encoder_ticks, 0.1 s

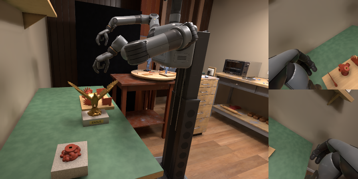R joints 44 132 -51 110 124 -44 -3, 469 -539 454, 0 0 -100, 100 0 0, 40, tips 17 20 123, 26 76 125, 6 76 124, -13 40 66. L joints 65 33 -75 121 31 -92 107, 487 -86 289, 3 -18 -98, -99 -11 -1, 33, tips 17 -22 124, 26 -71 125, 6 -72 124, -13 -40 67. Torso joints 800. Base. Camera 513 943 476, -23 -93 -29, -97 22 7
2550,3546,1472,3302,3461,1548,2017,40,17,20,123,26,76,125,6,76,124,-13,40,66,2789,2423,1194,3423,2403,1003,3268,33,17,-22,124,26,-71,125,6,-72,124,-13,-40,67,800,0,0,2048

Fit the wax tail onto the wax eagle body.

2549,3546,1470,3303,3462,1550,2016,43,17,17,124,26,77,125,6,77,124,-13,40,66,2777,2348,1138,3344,2345,1039,3321,34,17,-22,124,26,-72,125,6,-72,125,-13,-40,68,801,0,0,2048
